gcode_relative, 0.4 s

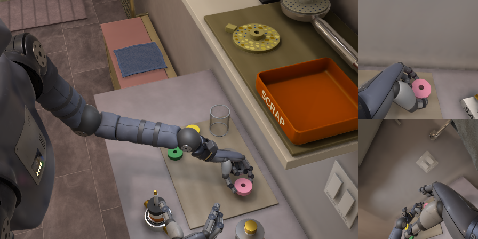R 429 -85 347, 9 99 -14, 99 -10 -12, 96, tips 15 -12 123, 21 106 124, 4 106 125, -13 107 122, -28 104 102. L 617 164 62, 30 -60 -75, -89 -45 0, 31, tips 15 -15 124, 15 -77 125, 6 -43 67, -10 -40 59, -21 -40 53. Camera 379 -590 1140, 5 70 -72, 100 -9 -2

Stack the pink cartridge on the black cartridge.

T2 G91 G1 X-85.2 Y-2.3 Z35.9 A0.4 B-0.3 C-2.7 S16.1
T2 M100 (middle) 0.0 -1.1 -3.4
T2 M100 (ring) -0.9 -1.6 -1.8
T2 M100 (little) -0.5 -1.2 -2.3
